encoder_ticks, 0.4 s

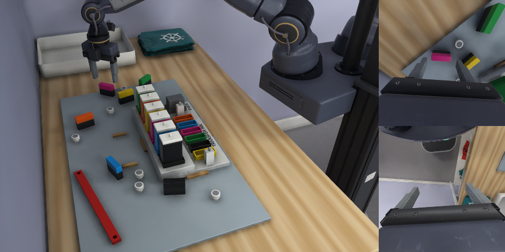R joints -57 19 -6 91 -10 86 53, 308 26 381, 0 0 -100, 0 100 0, 110. L joints 34 54 -47 52 29 68 62, 400 679 81, -1 0 -100, -78 -63 1, 68. Torso joints 562. Base. Camera -651 952 644, 70 -40 -59, -50 -87 0
1398,2261,1977,3082,1929,3030,2653,110,2430,2666,1508,2637,2376,2818,2748,68,562,0,0,2048

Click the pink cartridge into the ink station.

1398,2262,1977,3081,1929,3031,2653,110,2434,2671,1513,2637,2381,2808,2746,68,562,0,0,2048
